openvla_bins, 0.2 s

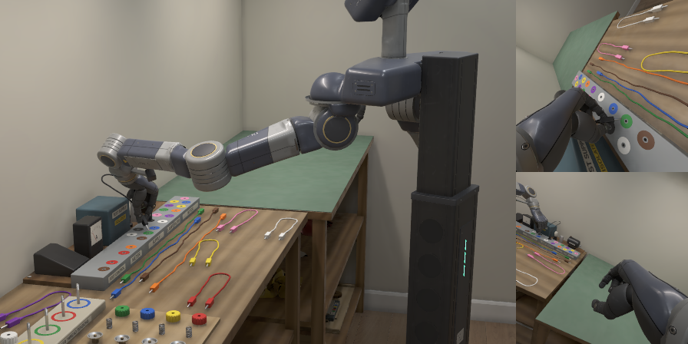R 266 -143 2434, -38 92 5, -91 -39 15, 14, tips 15 26 125, 15 67 125, 6 44 74, -10 40 66, -21 39 60. L -309 122 2091, -13 93 33, -56 20 -80, 0, tips 14 -37 124, 17 -57 125, 6 -45 63, -10 -42 56, -22 -42 51. Base. Camera 681, 0 -97 -24

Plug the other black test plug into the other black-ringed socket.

128 128 128 128 128 128 38 128 128 128 128 128 128 128 128 128 128 128 128 128 128 128 127 121 126 131 124 131 0 129 128 128 128 128 128 128 128 128 128 127 128 128 128 128 128 128 128
